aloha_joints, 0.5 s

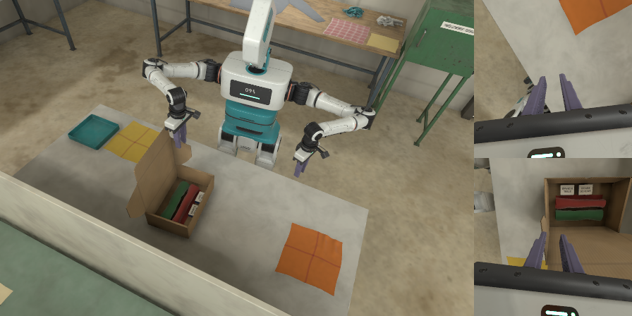R joints 113 42 -94 91 -73 101 -29, 478 -218 304, 0 0 -100, 98 -19 0, 30. L joints 109 70 -96 116 -79 97 112, 388 323 227, 0 0 -100, 91 -42 0, 30. Torso joints 401. Base. Camera 1344 238 1327, -64 -14 -75, -30 95 7
[1.895, 1.219, -1.677, 2.029, -1.385, 1.700, 1.949, 0.23, 1.970, 0.725, -1.636, 1.584, -1.266, 1.763, -0.502, 0.23, 0.401, 0.000, 0.000, 0.000]

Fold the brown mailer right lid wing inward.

[1.895, 1.218, -1.677, 2.029, -1.385, 1.700, 1.949, 0.23, 2.009, 0.705, -1.610, 1.540, -1.240, 1.820, -0.526, 0.23, 0.401, 0.000, 0.000, 0.000]
